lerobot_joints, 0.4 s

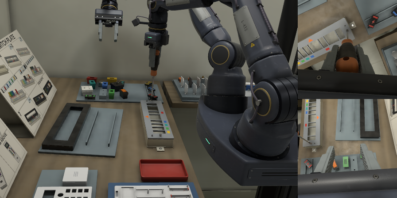R joints 45 36 31 57 3 97 73, 499 -379 265, 1 67 -75, 100 -1 0, 49. L joints -77 65 -29 60 17 77 20, 319 -275 200, 0 0 -100, -54 -84 0, 33. Torso joints 506. Base. Camera 481 869 529, -12 -91 -38, -99 10 7
{"right_j1.pos": 45.2, "right_j2.pos": 36.2, "right_j3.pos": 31.5, "right_j4.pos": 57.3, "right_j5.pos": 2.7, "right_j6.pos": 97.1, "right_j7.pos": 72.7, "right_grip.pos": 44, "left_j1.pos": -76.5, "left_j2.pos": 65.2, "left_j3.pos": -29.3, "left_j4.pos": 59.7, "left_j5.pos": 16.5, "left_j6.pos": 77.0, "left_j7.pos": 20.3, "left_grip.pos": 30, "t1.pos": 506.2, "forward.pos": 0.0, "left.pos": 0.0, "turn_left.pos": 0.0}

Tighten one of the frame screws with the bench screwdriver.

{"right_j1.pos": 45.2, "right_j2.pos": 36.1, "right_j3.pos": 31.5, "right_j4.pos": 57.2, "right_j5.pos": 2.8, "right_j6.pos": 97.2, "right_j7.pos": 72.7, "right_grip.pos": 44, "left_j1.pos": -80.6, "left_j2.pos": 68.0, "left_j3.pos": -39.8, "left_j4.pos": 59.1, "left_j5.pos": 26.1, "left_j6.pos": 79.7, "left_j7.pos": 65.5, "left_grip.pos": 0, "t1.pos": 505.1, "forward.pos": 0.0, "left.pos": 0.0, "turn_left.pos": 0.0}
